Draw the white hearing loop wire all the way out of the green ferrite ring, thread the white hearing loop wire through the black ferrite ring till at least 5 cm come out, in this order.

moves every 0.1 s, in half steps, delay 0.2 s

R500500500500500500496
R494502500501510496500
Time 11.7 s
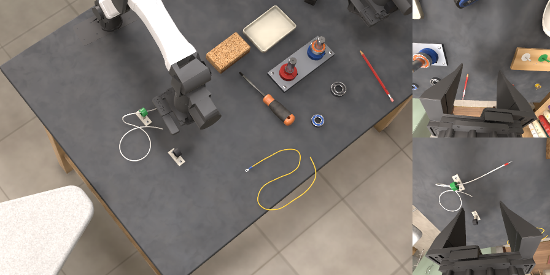C570 R508898416499600503586500552075 L635900493498600502586500552075

R485504500503524491494
R473506502507544483500
R463508503512558477492
R455510503513570473500
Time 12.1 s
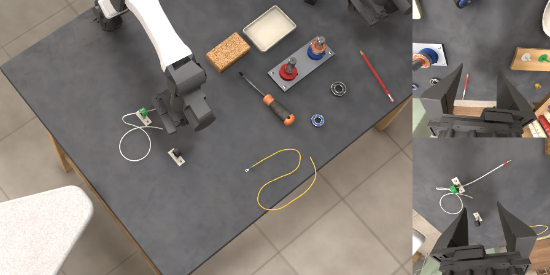C570 R506899416504600506592494539065 L635900493498600502586500552075

R453512504513576469493
R453514502513578469500
R453514502515580468492
R452514500515580468500
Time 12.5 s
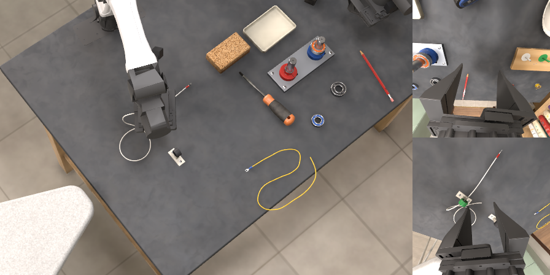C570 R498902417523597507597477499050 L635900493498600502586500552075

R450512501515580468493
R450512501515580468500
R450512501515580468495
R453512498514574471500
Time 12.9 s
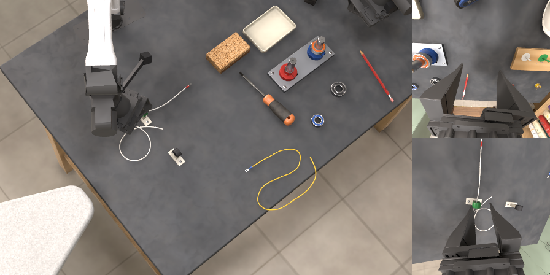C570 R489905416544590499577462449035 L635900493498600502586500552075

R457510497513566473497
R465506496510554478500
R475504499507542483500
R485502498503526489500
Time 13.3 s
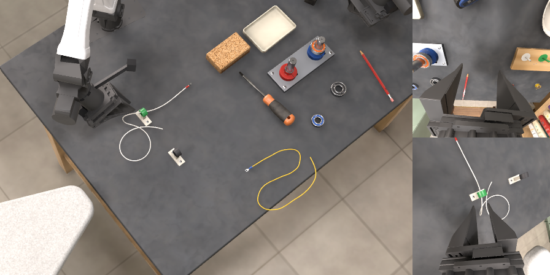C570 R480907416556581483538457418027 L635900493498600502586500552075

R492500500502514493500
hold
hold
hold
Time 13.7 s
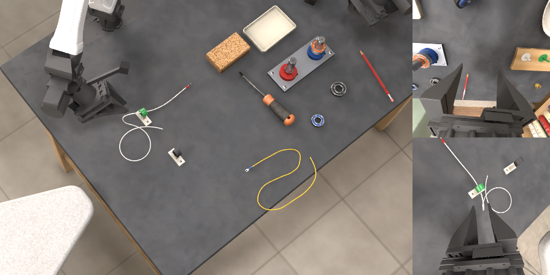C570 R477908416558578477522458412027 L635900493498600502586500552075

R511518495497500499497
R522534491497500499496
R524542489497500497500
R522534489
R514522491
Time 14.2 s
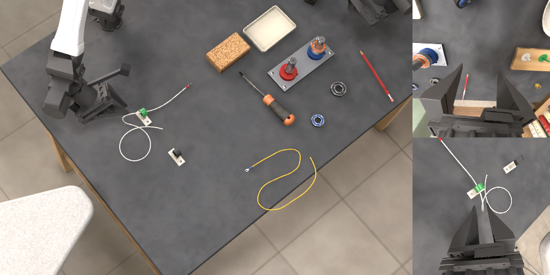C570 R478910415558578476522457413023 L635900493498600502586500552075

R511512496
hold
hold
hold
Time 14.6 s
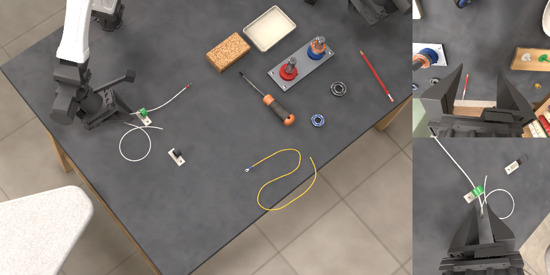C570 R481915413558577475522455413023 L635900493498600502586500552075

R503502501500500500477
R503504501
hold
hold
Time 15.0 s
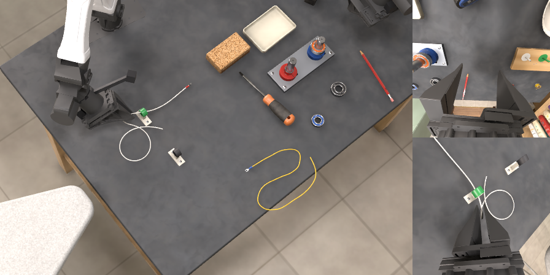C570 R482915413558577475522455413003 L635900493498600502586500552075

hold
hold
R485498486499492503500
R467496468497482505500
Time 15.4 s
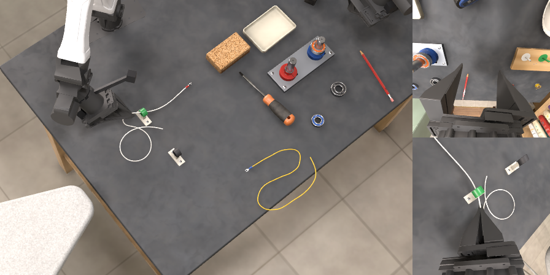C570 R481915413558577475522455413000 L635900493498600502586500552075

R454496452496474508500
R446496446497470509500
R441496445497468509500
R442496447497468509500
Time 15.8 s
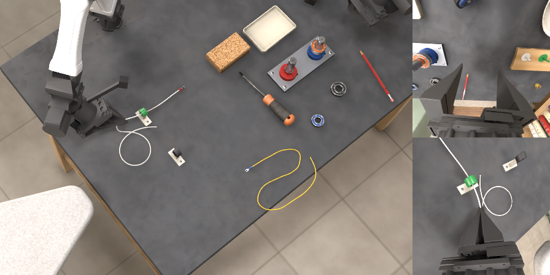C570 R476915407558579480533454418000 L635900493498600502586500552075

R443498451497470509500
R445498452497470509500
R454498460498476507500
R466498471497482505522
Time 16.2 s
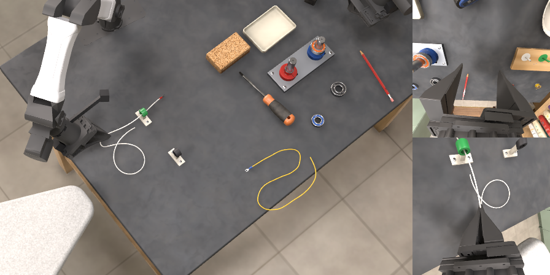C570 R465913397556582490552455428000 L635900493498600502586500552075

R481500485501490502500
R492502494501494502500
hold
R499502503
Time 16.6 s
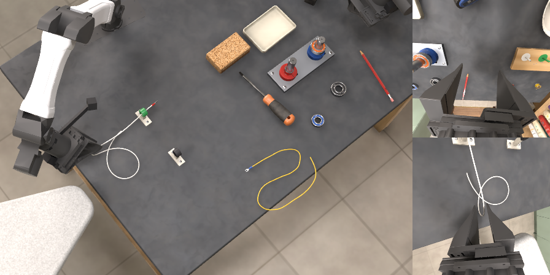C570 R460913392555583494561455434022 L635900493498600502586500552075

R517502516501500497500
R541504531505500494500
R566506551506500492500
R577504558506500492500
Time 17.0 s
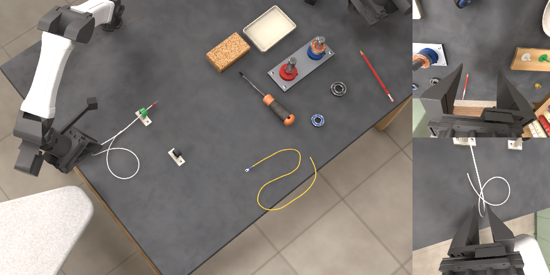C570 R463914394556583496561456434022 L635900493498600502586500552075

R580504563505500490500
R575506561505500490500
R561508550504500492500
R545506536503500495500
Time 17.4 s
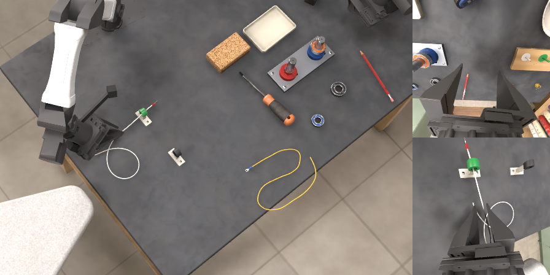C570 R476915404560580499558455433022 L635900493498600502586500552075

R525502521
R514500512
hold
hold
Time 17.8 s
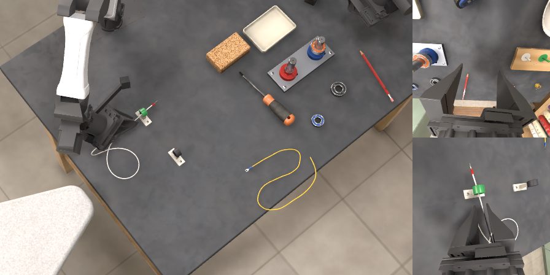C570 R483916410562578500557455432022 L635900493498600502586500552075

hold
R508500500502496499500
R510504499502492499478
R510504497500492500500
hold
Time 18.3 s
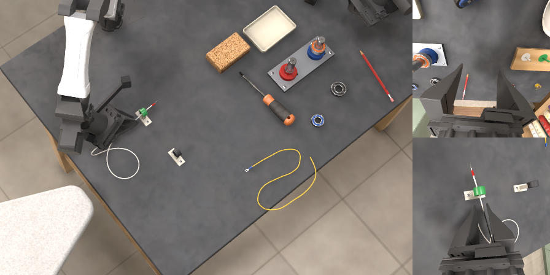C570 R483917411562578501558455432022 L635900493498600502586500552075

hold
R497502497
R478498484502500499500
R461494468503502497500
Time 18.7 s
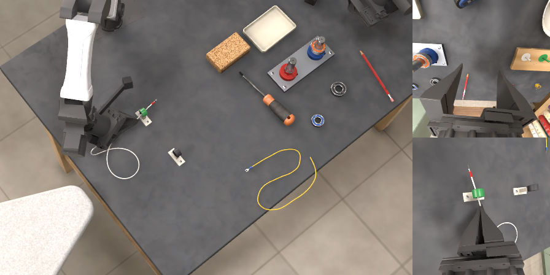C570 R485917410562578503560455434000 L635900493498600502586500552075

R440492454505504494500
R431494446505506494500
R444494440505506494500
R470494436
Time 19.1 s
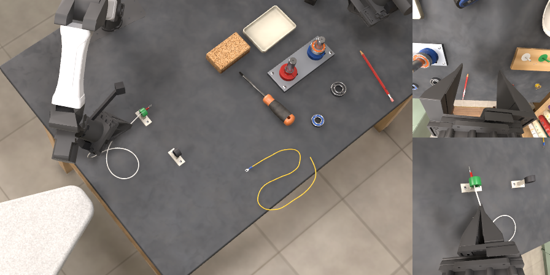C570 R478916406564577504558455432000 L635900493498600502586500552075

R508496433503502497500
R536498426
R556500424
R562502424
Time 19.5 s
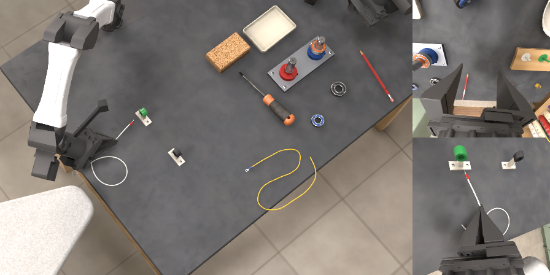C570 R472915394565576503555455430000 L635900493498600502586500552075

R561502427
R559502434
R554500452
R547500471
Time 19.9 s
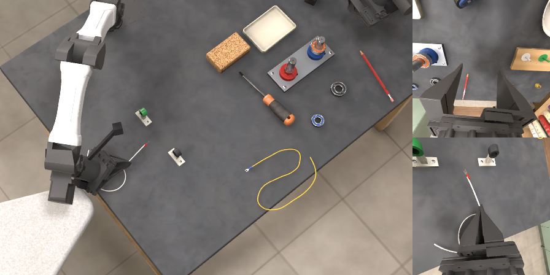C570 R482915379566575503555455430000 L635900493498600502585500552075

R531500486
R519502492
hold
hold
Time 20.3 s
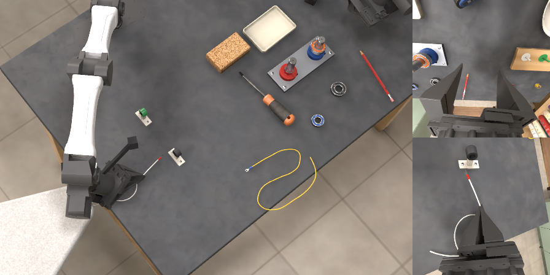C570 R490915372566575503555455430000 L635900493498600502586500552075

hold
R504500501502502499500
R510494505499512498500
R512488513499524498500
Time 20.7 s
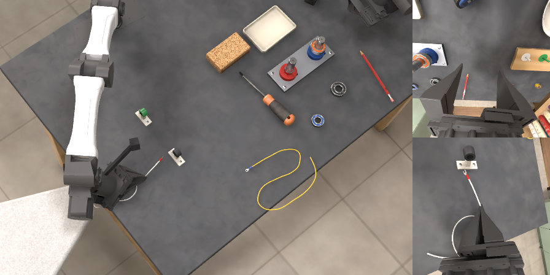C570 R491915371565576503555455430000 L635900493498600502586500552075

R514480517498530501500
R514476512496528501500
R509484508498520501500
hold
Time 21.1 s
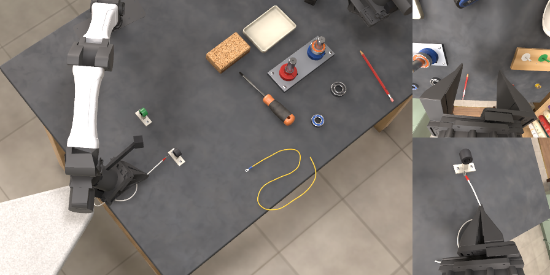C570 R492914373565575495546455423000 L635900493498600502586500552075

hold
hold
hold
hold
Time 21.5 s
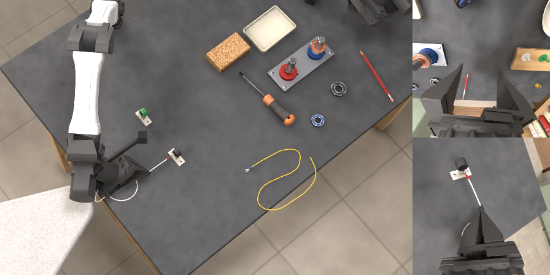C570 R493912374565575489539455420000 L635900493498600502586500552075

R506496505
R508496506
R511498507
R513498509
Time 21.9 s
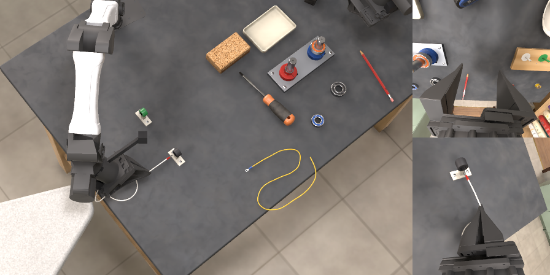C570 R493912374565575489539455420000 L635900493498600502586500552075

R517498514498502501500
R522498518498500501500
R529504525499492503500
R532510530499482504500
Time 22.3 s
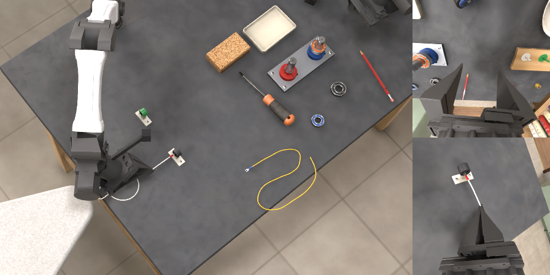C570 R496913376565575489539455420000 L635900493498600502586500552075

R537512532497478505500
R540512534497476505500
R537512531497478505500
R529508525497480505500
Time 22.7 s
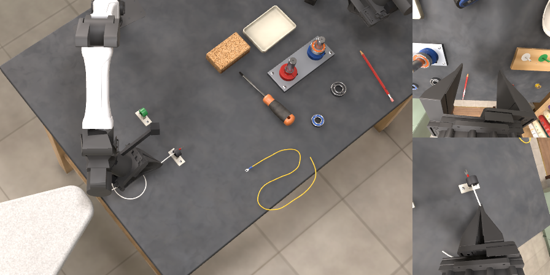C570 R502915381564577495548455425000 L635900493498600502586500552075

R517504516
R511502507
R503504503501496502500
R501504502
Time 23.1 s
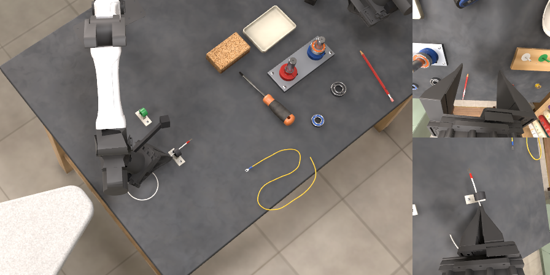C570 R507915385563578500556455431000 L635900493498600502586500552075

hold
hold
hold
R503502501500500500520
